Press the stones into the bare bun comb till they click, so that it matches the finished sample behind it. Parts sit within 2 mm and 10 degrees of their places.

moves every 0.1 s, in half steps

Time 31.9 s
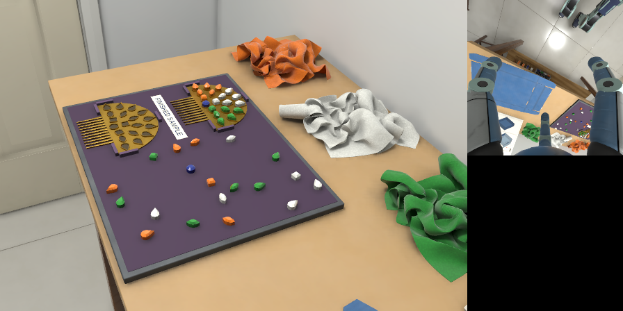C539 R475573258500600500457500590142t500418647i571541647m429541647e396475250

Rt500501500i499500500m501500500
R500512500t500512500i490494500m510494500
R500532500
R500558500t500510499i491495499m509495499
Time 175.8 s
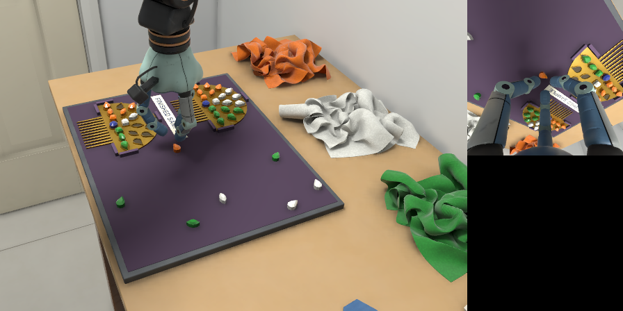C539 R480622412500600500442500581019t500482646i515509646m485509646e439506357

R510500491500492500500
R503500497
R500500500
hold
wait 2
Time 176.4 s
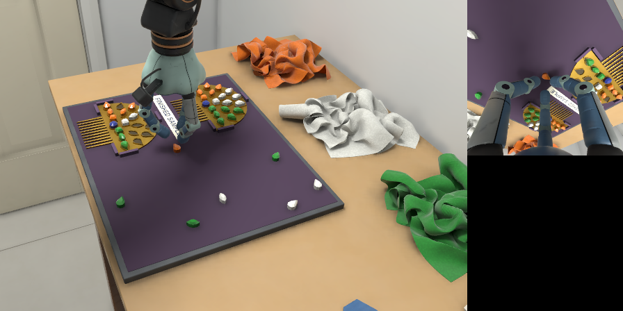C539 R481622411500600501440499580019t500482646i515509646m485509646e440506357

hold
hold
R499514498t500502499i498499499m502499499
R499528498498502501500
R500532500
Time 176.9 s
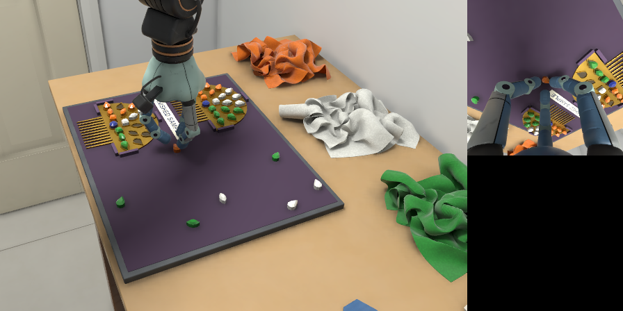C539 R481626411499600500441500581016t500484646i514508646m486508645e440508358

R500528500i499499500
R500518500
R499512498
hold
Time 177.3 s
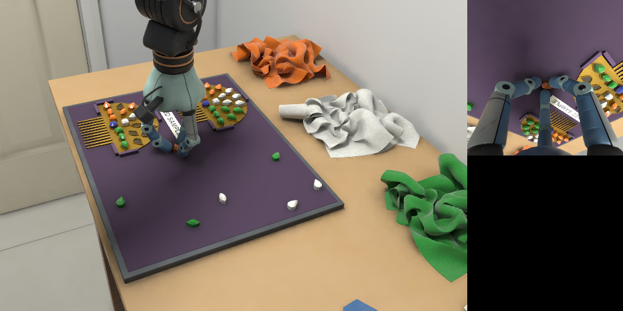C539 R481630411500600500441500581015t500484646i514508646m487508645e442510359

hold
Rt500503501i498499501m502499501
hold
Rt500503501i497498501m502499501
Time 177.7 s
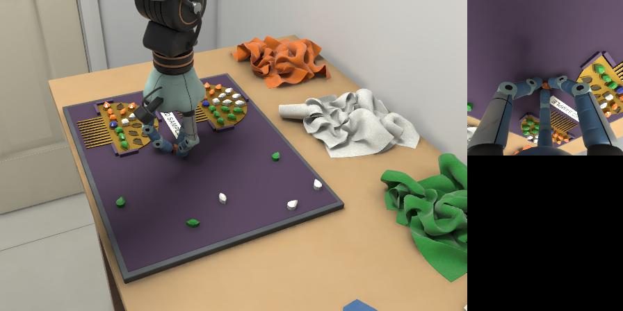C539 R481630410500600500441500581012t500486647i512507647m488507646e442510359

Rt500504500i496498500m503498500
Rt500505500i495497500m504498500
Rt500501499i498499499m501499499
Rt500502498i497498497m503498498
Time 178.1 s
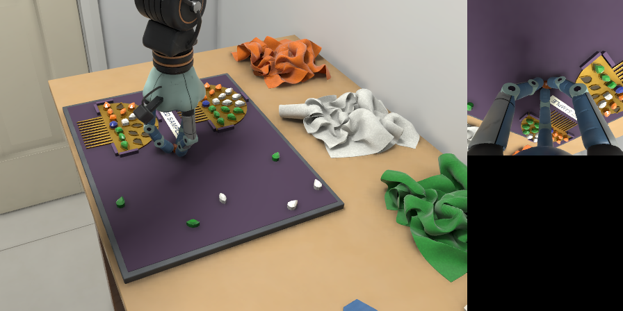C539 R481630410500600500441500581010t500488647i511506647m489506647e442510359

hold
Ri497498498m503499499
hold
hold
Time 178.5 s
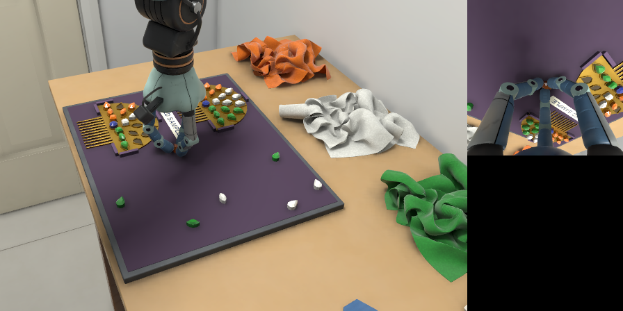C539 R481630410500600500441500581009t500488646i511506646m489506647e442510359

R500494500
R501486502
R497476503500502500500
R494472506500504500500
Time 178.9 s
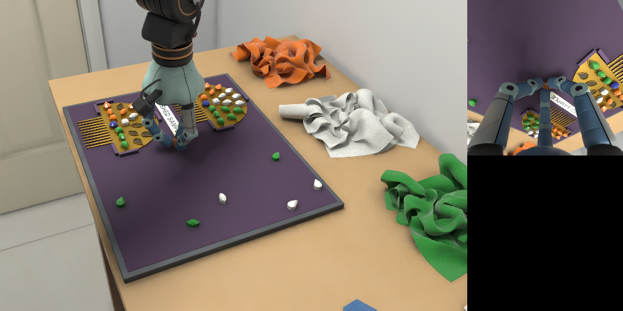C539 R481627411500600500441500581009t500488646i511506646m489506647e441509358

R486472515500510500500
R477476526500516500500
R462486539500522500500
R451496551500528500500
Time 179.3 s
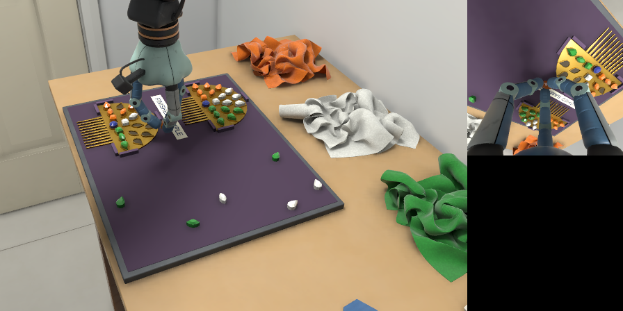C539 R474622418500600500454500589009t500488646i511506646m489506647e437507359

R443500559500534500500
R440500562500536500500
R438500565500538500500
R440502562500538500500
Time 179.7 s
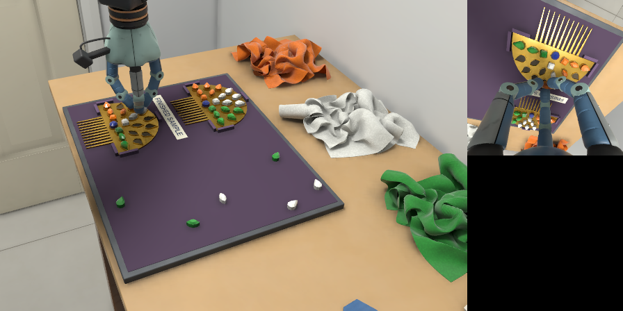C539 R461622432500600499480501598009t500488646i511506646m489506647e431509367

R444510557500534500500
R454516548502526501500
R470518530502518501500
R482516518500512500500m503498498
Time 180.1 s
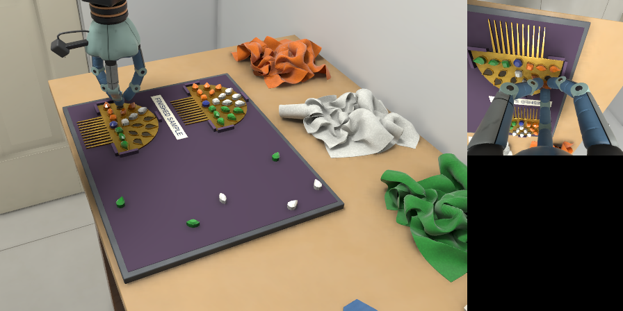C539 R453625440500600500497500600009t500488646i511506646m489506647e427514373

R492510509
hold
hold
hold
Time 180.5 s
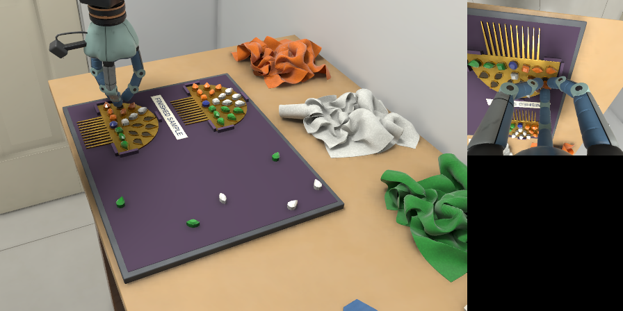C539 R452626441500600500499500600009t500488646i511506646m489506646e426515374

R500500500
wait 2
R500504500
R499510498
R499510498
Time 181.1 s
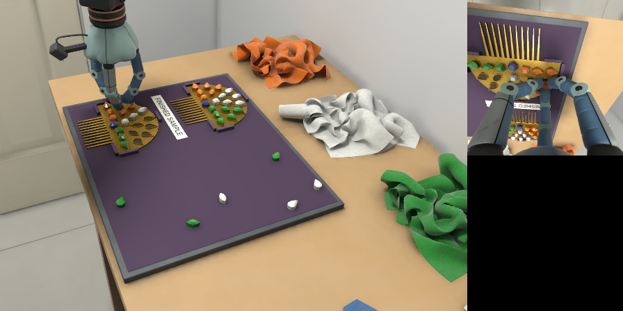C539 R451628441500600499499501600009t500488646i511506646m489506646e426516374

R500508500
R500506500
R500506500t500501500i498499499m503499499
Ri499500500m501500500
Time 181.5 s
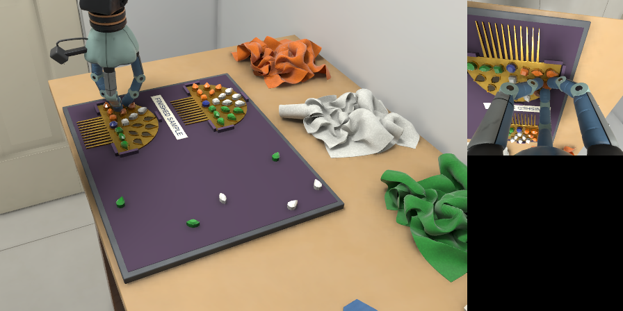C539 R451629441500600500499500600009t500487647i511506646m489506646e427516374

Rt500499500i501501500m499501500
Rt500498500i502501500m498501500
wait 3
Rt500499500
hold
hold
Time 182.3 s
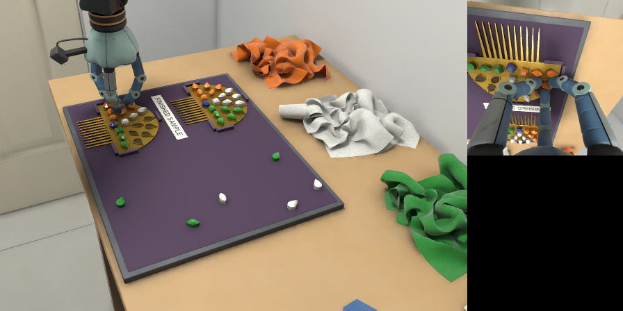C539 R451629441500600500499500600014t500485647i513508647m487507646e427516374

R500490500
R500482500t500505500i496498500m504498500
R501486502
R501494502t500505500i496497500m504498500
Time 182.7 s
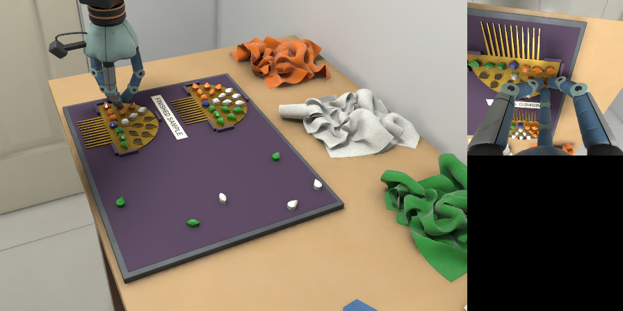C539 R451626441500600500499500600007t500489647i510506647m490506647e426515374

Rt500505500i495497500m504498500
Rt500501499i498499499m502499499
R500504500t500499500i499500500m501500500
R500508500t500499500
